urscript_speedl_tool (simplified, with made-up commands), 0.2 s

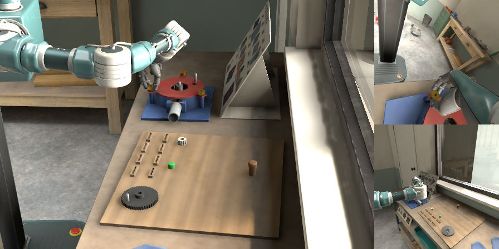R -141 831 1817, 0 100 0, -70 0 71, 17, tips 14 31 124, 24 63 126, 6 63 125, -10 40 60, -21 39 55. Base. Camera 906, -1 47 88, 100 3 0

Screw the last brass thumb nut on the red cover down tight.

speedl(in_tool([0.000, 0.002, 0.000, 0.00, 0.02, 1.83]), a=5)
rq_move(249)
set_thumb([0.000, 0.000, 0.000])
set_index([0.000, 0.000, 0.000])
set_middle([0.000, 0.000, 0.000])
set_ring([0.000, 0.003, -0.008])
set_little([-0.004, 0.000, -0.005])
set_base([0.000, 0.000, 0.00])
